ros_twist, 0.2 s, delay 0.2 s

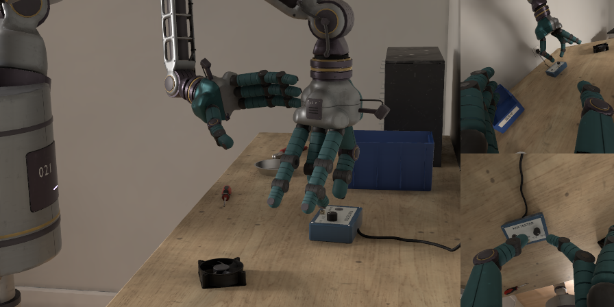R 846 -83 104, 0 0 -100, -38 -92 0, 45, tips 0 -38 232, 37 165 206, 0 36 235, -37 165 206. L 638 257 197, 76 -63 -14, -62 -65 -43, 202, tips 0 120 232, 37 -117 234, 0 -117 234, -37 -117 234. Camera 977 -1612 542, -21 95 -23, 98 21 -3

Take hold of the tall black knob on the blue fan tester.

right_twist: {linear: {x: 0.002, y: 0.001, z: -0.050}, angular: {x: 0.00, y: 0.00, z: 0.00}}
right_gripper: {position: 0.016}
right_thumb: {thumb_x: 0.000, thumb_y: 0.016, thumb_z: 0.000}
right_index: {index_x: 0.000, index_y: 0.000, index_z: 0.000}
right_middle: {middle_x: 0.000, middle_y: -0.011, middle_z: -0.001}
right_ring: {ring_x: 0.000, ring_y: 0.000, ring_z: 0.000}
left_twist: {linear: {x: 0.000, y: 0.000, z: 0.000}, angular: {x: 0.00, y: 0.00, z: 0.00}}
left_gripper: {position: 0.202}
left_thumb: {thumb_x: 0.000, thumb_y: 0.000, thumb_z: 0.000}
left_index: {index_x: 0.000, index_y: 0.000, index_z: 0.000}
left_middle: {middle_x: 0.000, middle_y: 0.000, middle_z: 0.000}
left_ring: {ring_x: 0.000, ring_y: 0.000, ring_z: 0.000}
